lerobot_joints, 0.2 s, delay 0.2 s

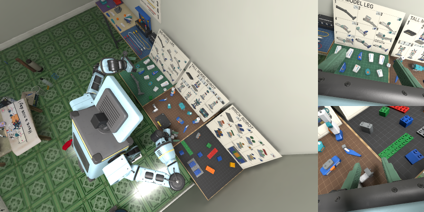R joints 117 54 -96 137 -144 104 109, 495 -285 68, 64 -38 -66, -50 -87 1, 48. L joints 108 52 -33 122 -124 101 46, 555 301 322, 82 -1 -58, -1 -100 0, 110. Torso joints 329. Base. Camera 313 -361 1223, 18 30 -94, 81 -58 -4
{"right_j1.pos": 117.4, "right_j2.pos": 54.3, "right_j3.pos": -96.3, "right_j4.pos": 136.7, "right_j5.pos": -144.4, "right_j6.pos": 104.0, "right_j7.pos": 108.8, "right_grip.pos": 44, "left_j1.pos": 107.6, "left_j2.pos": 52.4, "left_j3.pos": -33.4, "left_j4.pos": 122.4, "left_j5.pos": -123.6, "left_j6.pos": 101.5, "left_j7.pos": 46.3, "left_grip.pos": 100, "t1.pos": 328.9, "forward.pos": 0.0, "left.pos": 0.0, "turn_left.pos": 0.0}

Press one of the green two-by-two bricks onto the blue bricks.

{"right_j1.pos": 118.0, "right_j2.pos": 50.7, "right_j3.pos": -97.1, "right_j4.pos": 138.0, "right_j5.pos": -146.6, "right_j6.pos": 93.9, "right_j7.pos": 100.1, "right_grip.pos": 44, "left_j1.pos": 107.5, "left_j2.pos": 52.4, "left_j3.pos": -33.4, "left_j4.pos": 122.4, "left_j5.pos": -123.6, "left_j6.pos": 101.5, "left_j7.pos": 46.3, "left_grip.pos": 100, "t1.pos": 329.4, "forward.pos": 0.0, "left.pos": -0.1, "turn_left.pos": 0.0}
